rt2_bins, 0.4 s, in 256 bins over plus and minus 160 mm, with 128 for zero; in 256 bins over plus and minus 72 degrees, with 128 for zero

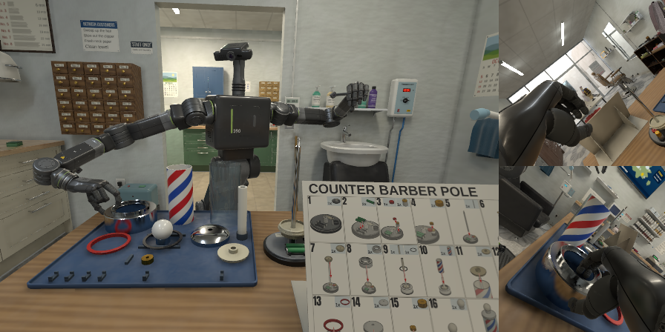R 185 -570 66, 19 40 -90, 38 81 44, 43, tips 15 18 125, 23 76 125, 6 76 125, -10 40 66, -21 39 60. L 440 266 428, 48 -51 -71, -39 60 -69, 16, tips 15 -31 124, 21 -62 125, 4 -62 126, -12 -62 122, -28 -65 109. Base. Camera 1103 -502 397, -87 45 -22, 45 89 2

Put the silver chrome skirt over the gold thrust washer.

0 128 128 128 128 128 128 197 128 138 128 128 118 128 128 118 128 128 128 128 128 128 128 128 128 128 128 128 128 213 128 128 128 128 128 128 128 128 128 128 128 128 128 128 128 128 128 128
